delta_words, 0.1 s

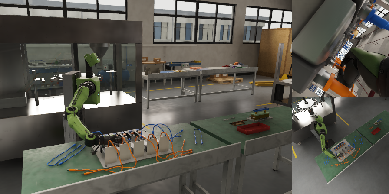R -139 685 1428, 93 12 -35, 34 7 94, 0, tips 17 37 104, 19 57 107, 6 46 63, -10 44 56. Base. Camera 1629, 0 24 97, 100 -1 0

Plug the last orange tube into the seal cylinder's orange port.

R left 3 down 7 near 1 cw 1 tipleft 1t504523484i506476479m500500500r500500500 B500500500
